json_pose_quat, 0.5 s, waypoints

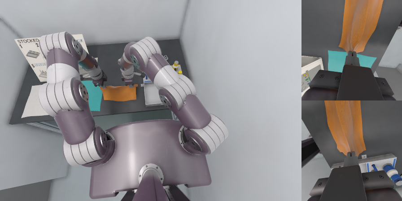R 466 81 96, 0 1 -100, 100 -3 0, 2. L 478 264 96, 0 0 -100, -100 4 0, 2. Base. Head -6 66. Camera 3 -4 861, 40 -4 -91, -10 -100 0
{"right": {"position": [0.466, 0.081, 0.096], "rotation": [0.003, -0.719, -0.695, -0.001], "gripper": 0.002}, "left": {"position": [0.478, 0.264, 0.096], "rotation": [0.000, -0.692, 0.722, -0.001], "gripper": 0.002}, "base": [0.000, 0.000, 0.000], "head": [-0.099, 1.151]}

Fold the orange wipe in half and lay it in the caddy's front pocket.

{"right": {"position": [0.469, 0.051, 0.165], "rotation": [0.003, -0.710, -0.704, 0.004], "gripper": 0.000}, "left": {"position": [0.476, 0.234, 0.167], "rotation": [-0.002, -0.701, 0.713, 0.000], "gripper": 0.001}}
